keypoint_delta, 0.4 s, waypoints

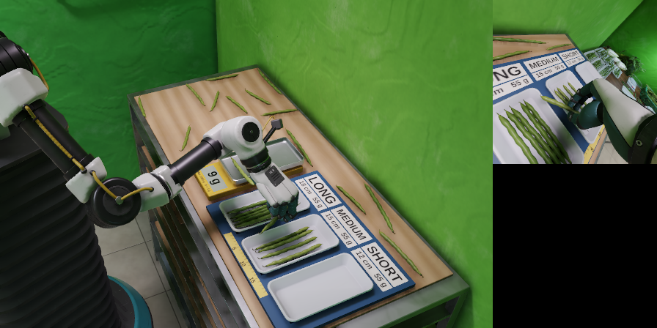R 83 884 865, 1 100 5, 76 3 -65, 7, tips 14 35 124, 24 56 126, 6 58 125, -10 41 63, -21 40 57. Base. Camera 966, 0 65 76, 100 0 0

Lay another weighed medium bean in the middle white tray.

R531516427510501488488499488t500503499i500498499m500499500r500500500l500500500 B500500500
